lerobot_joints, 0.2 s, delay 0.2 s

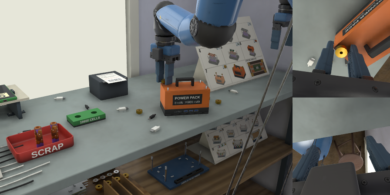R joints 40 2 113 0 -115 -40, 351 -443 188, 0 0 -100, 0 -100 0, 94. L joints -21 12 85 0 -97 118, 479 60 104, -1 0 -100, -99 -11 1, 30. Torso joints 830. Base. Camera -272 706 417, 75 -56 -36, -60 -80 0
{"right_j1.pos": 40.0, "right_j2.pos": 2.0, "right_j3.pos": 112.7, "right_j4.pos": 0.0, "right_j5.pos": -114.7, "right_j6.pos": -40.0, "right_grip.pos": 100, "left_j1.pos": -21.3, "left_j2.pos": 11.8, "left_j3.pos": 85.2, "left_j4.pos": 0.0, "left_j5.pos": -97.3, "left_j6.pos": 117.9, "left_grip.pos": 32, "t1.pos": 829.8, "forward.pos": 0.0, "left.pos": 0.0, "turn_left.pos": 0.0}

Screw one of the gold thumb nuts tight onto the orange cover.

{"right_j1.pos": 40.0, "right_j2.pos": 2.0, "right_j3.pos": 112.8, "right_j4.pos": 0.0, "right_j5.pos": -114.7, "right_j6.pos": -40.0, "right_grip.pos": 100, "left_j1.pos": -21.3, "left_j2.pos": 11.5, "left_j3.pos": 85.5, "left_j4.pos": 0.1, "left_j5.pos": -96.9, "left_j6.pos": 166.0, "left_grip.pos": 32, "t1.pos": 829.8, "forward.pos": 0.1, "left.pos": -0.1, "turn_left.pos": 0.0}
